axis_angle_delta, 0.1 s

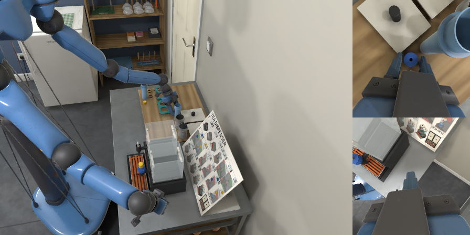R 684 -332 200, 24 52 -82, 91 -42 0, 0. L 640 380 28, 43 -25 -87, -50 -86 0, 46. Base. Camera 785 -861 1194, -8 71 -70, 99 14 3

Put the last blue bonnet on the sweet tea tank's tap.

right position: 0.0 0.0 0.0; gripper: 0.0
left position: 0.0 0.0 0.0; gripper: 2.9
base: 0.0 0.0 0.0
